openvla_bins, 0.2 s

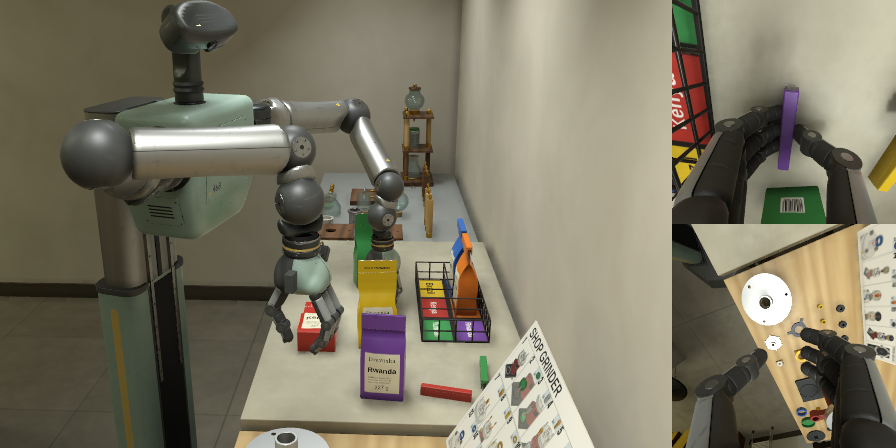R -53 184 1157, 1 95 32, 95 9 -30, 38, tips 0 -29 145, 23 27 146, 0 27 147, -23 27 146. L 128 201 1878, 4 95 32, -100 4 1, 9, tips 0 17 144, 23 -9 146, 0 -9 147, -23 -9 146. Base. Camera 821, -1 -95 -32

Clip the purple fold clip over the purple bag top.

128 128 128 128 128 128 77 128 128 128 128 128 128 128 128 128 128 128 128 128 121 124 128 130 129 0 128 126 127 128 128 128 128 128 128 128 129 128 128 128 128
